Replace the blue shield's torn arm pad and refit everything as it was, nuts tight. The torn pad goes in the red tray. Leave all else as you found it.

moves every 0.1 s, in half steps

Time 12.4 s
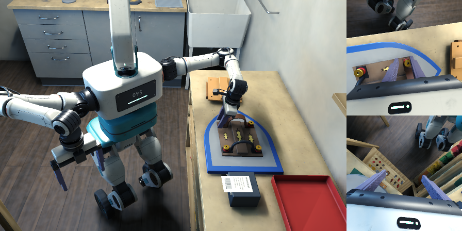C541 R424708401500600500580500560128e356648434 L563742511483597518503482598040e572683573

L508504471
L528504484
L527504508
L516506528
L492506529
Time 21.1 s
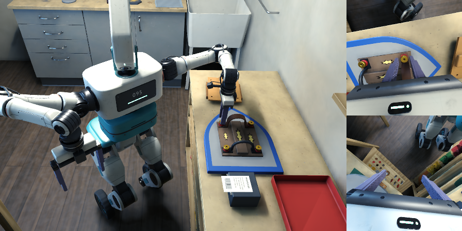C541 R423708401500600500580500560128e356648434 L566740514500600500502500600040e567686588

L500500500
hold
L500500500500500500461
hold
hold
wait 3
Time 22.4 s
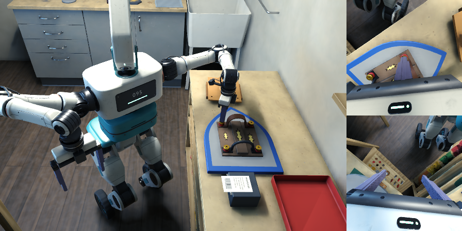C541 R423708401500600500580500560128e356648434 L566740514500600500546500589000e567686588

L502500500500590500500
L500500500500584500500
L500506500500552498500
L500512500500510498500
L500508500500454500500e498494500
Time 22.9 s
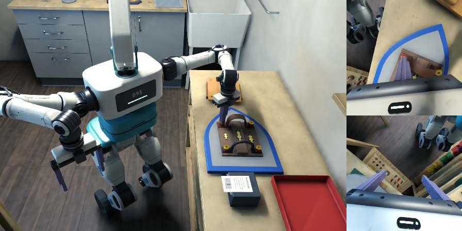C541 R423708401500600500580500560128e356648434 L567741514500600500586500551000e567687588

L500506500500408500500e498494500
L500506500500388500500
L500506500500384500500
L500506500500384500500
L500506498500384500500
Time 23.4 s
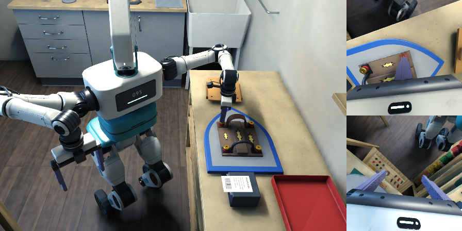C541 R423708401500600500580500560128e356647434 L567741514500600500505500600000e567686588

L500506498500384500500
L502506498500382500500
L502506500500382500500
L502506500500384498500e496496503
L502506500500384498500
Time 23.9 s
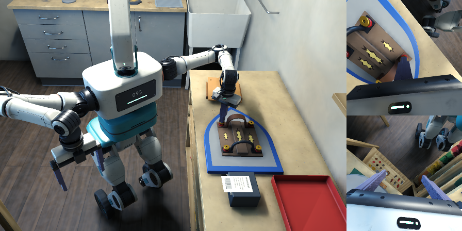C541 R423708401500600500580500560128e356647434 L566741514500600500414500551000e567686588

L502506500500384500500
L502506500500382500500
L502506502500382500500
L502506502500384500500
L502506502500384500500
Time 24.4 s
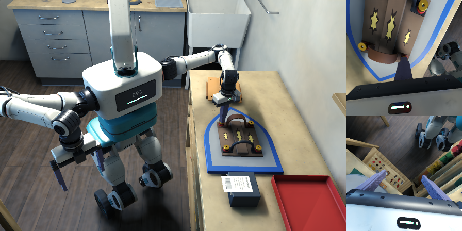C541 R423708401500600500580500560128e356647434 L567741513500600500415500447000e567686588

L500506502502384500500
L498506502502384500500e498494500
L498506502500384500500
L498506502500384500500
L498506500500382500500
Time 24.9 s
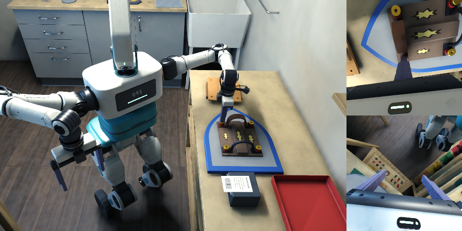C541 R423708401500600500580500560128e356647434 L567741514500600500508500400000e567686588

L498506500500382500500
L500506500500384500500
L500506500500392502500
L500500498500432500500
L500492500500482500500
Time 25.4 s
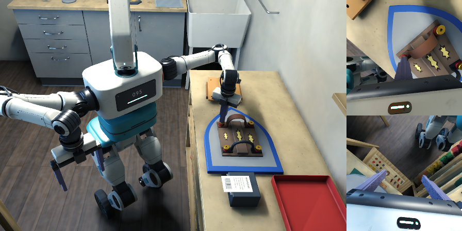C541 R423708401500600500580500560128e356647434 L567741514500600500585500448000e567686588

L500492500500538500500
L502496500500580500500
Re500500502 L500500500500598500500e500494500
L500500500500602500500
L500498498500602500500
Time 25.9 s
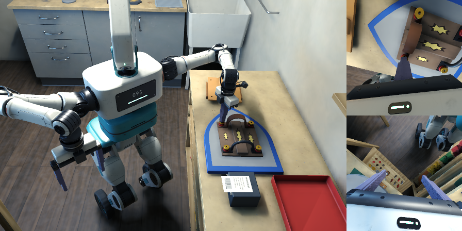C541 R423708401500600500580500560128e356647434 L567740514500600500532500405000e567685588

L500500500500602500500
L500502500500602500500
L500502500500596500500
L500500500500560500500
hold
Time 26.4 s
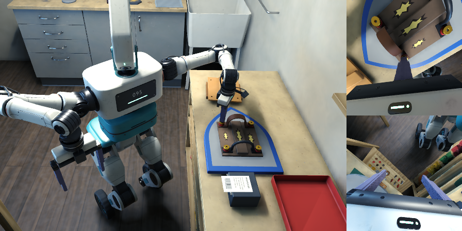C541 R423708401500600500580500560128e356647434 L567740514500600500451500413000e567686587

hold
hold
hold
L500500500500500500539
hold
hold
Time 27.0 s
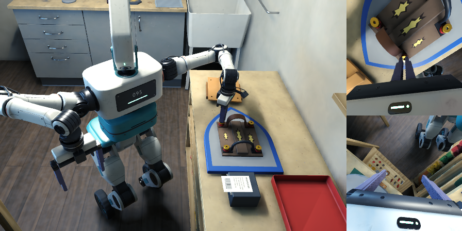C541 R423708401500600500580500560128e356647434 L567740514500600500450500413019e567686587

hold
hold
hold
L500504500
L500512500
L500516500
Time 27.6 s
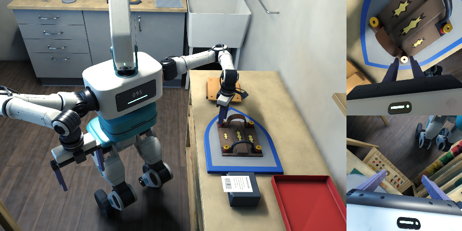C541 R423708401500600500580500560128e356647434 L567741514500600500450500413039e567686588

L500516500
L500512500
hold
hold
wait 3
L500500500498500500461
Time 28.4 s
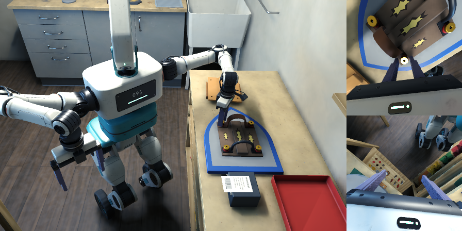C541 R423708401500600500580500560128e356647434 L567743514500600500450500413039e567686588

hold
hold
L500500500500494500500
L500500500500462500500
L500500500500430500500
